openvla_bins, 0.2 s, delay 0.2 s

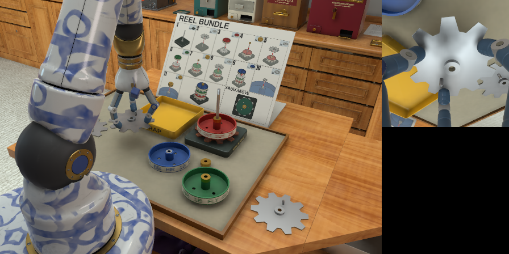R -153 -29 956, -2 85 53, -96 -17 23, 76, tips 0 -36 146, 45 25 147, -46 24 147. Base. Camera 572, 1 -85 -53

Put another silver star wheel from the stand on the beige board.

127 141 135 128 128 128 111 128 128 128 128 128 128 128 128 128 128 128 128
